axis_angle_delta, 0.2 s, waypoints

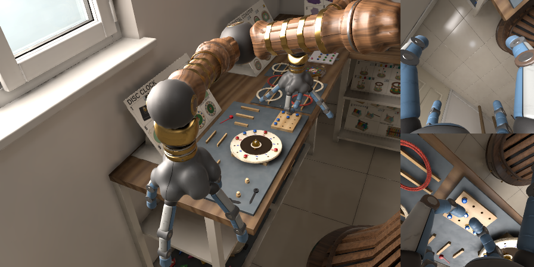R 463 -255 60, 1 0 -100, 11 99 1, 18, tips 0 -18 163, 146 0 158, 0 19 163, -143 0 160. L 445 549 292, 0 0 -100, 0 -100 0, 195, tips 0 110 179, 110 0 179, 0 -110 179, -110 0 179. Camera 141 939 867, 45 -67 -59, -87 -48 -11

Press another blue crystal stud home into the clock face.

right position: -1.0 -1.6 -1.0; rotation: -0.35 0.71 -0.61 0.6; gripper: 1.8; thumb: 0.0 0.0 0.0; index: -0.1 0.0 0.0; middle: 0.0 0.0 0.0; ring: -0.3 0.0 -0.3
left position: 0.0 0.0 0.0; rotation: 0.21 -0.87 -0.44 0.1
